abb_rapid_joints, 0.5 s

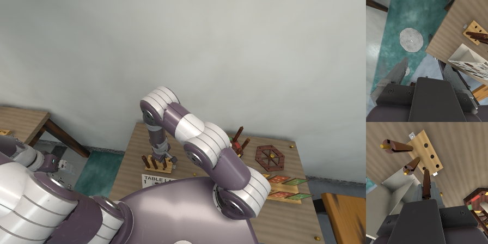R joints -37 58 11 106 0 4 -11, 346 28 195, 1 1 -100, 74 -67 0, 21. L joints 46 13 20 116 0 31 -46, 279 421 406, -1 -1 -100, 0 -100 1, 94. Torso joints 954. Base. Camera 11 -11 1019, 55 -12 -83, -21 -98 0
T_ROB_R: MoveAbsJ [-37.0,58.4,10.5,106.2,0.4,4.2,-11.3], vmax, fine, tool0;
T_ROB_R: g_MoveTo 20.7;
T_ROB_L: MoveAbsJ [46.4,13.3,19.9,116.5,-0.2,30.9,-46.3], vmax, fine, tool0;
T_ROB_L: g_MoveTo 94.0;
Set_torso [954.3];
Set_base [0.0,0.0,0.0];

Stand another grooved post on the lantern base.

T_ROB_R: MoveAbsJ [-15.9,54.2,12.8,112.8,-3.2,-0.6,-13.3], vmax, fine, tool0;
T_ROB_R: g_MoveTo 0.0;
T_ROB_L: MoveAbsJ [46.5,13.3,19.9,116.4,-0.2,30.9,-46.4], vmax, fine, tool0;
Set_base [0.2,0.1,0.0];
